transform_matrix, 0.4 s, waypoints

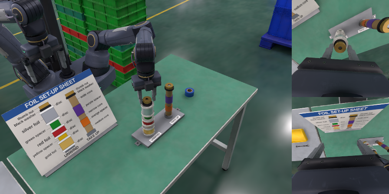R 372 -246 1215, 0 0 -100, 0 100 0, 110. L 589 29 1025, 0 0 -100, 50 87 0, 47. Base. Camera 1154 -540 1699, -55 54 -64, 73 68 -4
right matrix: -1.000 0.002 -0.001 0.372 0.002 1.000 0.002 -0.246 0.001 0.002 -1.000 1.215; gripper: 0.110
left matrix: -0.868 0.497 -0.004 0.589 0.497 0.868 0.001 0.029 0.004 -0.001 -1.000 1.025; gripper: 0.047
base: 0.000 0.000 0.000

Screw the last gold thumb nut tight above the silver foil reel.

right matrix: -1.000 0.002 0.000 0.372 0.002 1.000 0.001 -0.246 0.000 0.001 -1.000 1.214
left matrix: -0.994 -0.110 -0.006 0.588 -0.110 0.994 0.000 0.029 0.006 0.000 -1.000 1.026
